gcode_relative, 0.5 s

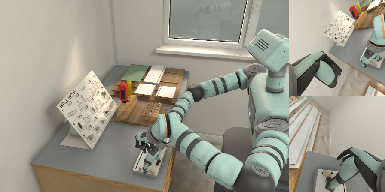R 503 195 60, 6 -3 -100, 59 80 1, 39, tips 13 4 99, 13 75 101, 5 36 63. L 503 298 264, 0 0 -100, -94 34 0, 0, tips 18 -37 68, 14 -41 105, 5 -36 62. Base. Camera 329 927 912, 22 -82 -52, -97 -25 -2

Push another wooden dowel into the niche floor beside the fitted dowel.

T1 G91 G1 X1.0 Y-9.7 Z-19.6 A-6.3 B-8.4 C11.6 S14.6
T1 M100 (thumb) 1.4 13.6 -2.6
T1 M100 (index) 1.1 -11.9 -3.7
